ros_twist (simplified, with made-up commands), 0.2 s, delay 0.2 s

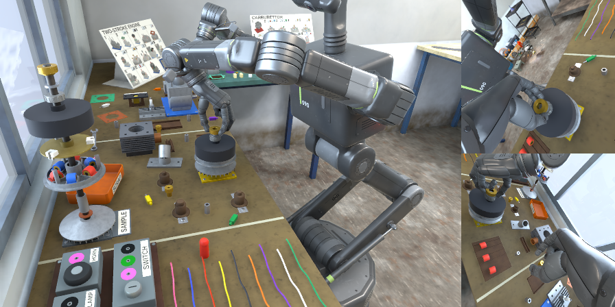R 391 -283 207, 0 0 -100, 91 42 0, 11, tips 15 28 124, 15 65 125, 6 43 74, -10 40 66, -21 39 59. L 439 -26 146, 0 0 -100, 72 -69 0, 28, tips 16 -24 125, 24 -67 125, 6 -67 126, -10 -40 66, -21 -39 60. Base. Camera 779 758 555, -39 -78 -50, -90 44 1

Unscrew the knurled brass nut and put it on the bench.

right_twist: {linear: {x: 0.003, y: 0.002, z: -0.001}, angular: {x: 0.00, y: 0.00, z: 0.00}}
right_gripper: {position: 0.011}
right_thumb: {thumb_x: 0.000, thumb_y: 0.000, thumb_z: 0.000}
right_index: {index_x: 0.000, index_y: 0.000, index_z: 0.000}
right_middle: {middle_x: 0.000, middle_y: 0.000, middle_z: 0.000}
right_ring: {ring_x: 0.000, ring_y: 0.000, ring_z: 0.000}
right_little: {little_x: 0.000, little_y: 0.000, little_z: 0.000}
left_twist: {linear: {x: 0.004, y: 0.000, z: -0.002}, angular: {x: 0.00, y: 0.00, z: 0.00}}
left_gripper: {position: 0.011}
left_thumb: {thumb_x: 0.003, thumb_y: -0.044, thumb_z: -0.012}
left_index: {index_x: -0.005, index_y: 0.021, index_z: -0.004}
left_middle: {middle_x: 0.000, middle_y: 0.001, middle_z: -0.007}
left_ring: {ring_x: 0.001, ring_y: 0.000, ring_z: -0.011}
left_little: {little_x: 0.002, little_y: 0.000, little_z: -0.007}
cmd_vel: {linear: {x: 0.000, y: 0.000}, angular: {z: 0.00}}
